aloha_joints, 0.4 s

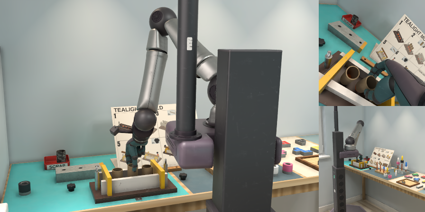R joints -36 52 24 130 54 -51 -19, 309 273 95, 0 0 -100, 98 18 0, 32, tips 16 22 124, 23 70 125, 6 70 126, -10 42 56, -22 42 51. Torso joints 803. Base. Camera -937 355 565, 97 -14 -19, -14 -99 1
[-0.629, 0.907, 0.418, 2.266, 0.947, -0.885, -0.326, 0.34, 0.016, 0.022, 0.124, 0.023, 0.070, 0.125, 0.006, 0.070, 0.126, -0.010, 0.042, 0.056, -0.022, 0.042, 0.051, 0.803, 0.000, 0.000, 0.000]

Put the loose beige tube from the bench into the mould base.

[-0.633, 0.945, 0.409, 2.253, 0.920, -0.901, -0.304, 0.18, 0.016, 0.036, 0.121, 0.023, 0.063, 0.123, 0.006, 0.062, 0.123, -0.010, 0.042, 0.056, -0.022, 0.042, 0.051, 0.803, 0.000, 0.000, 0.000]
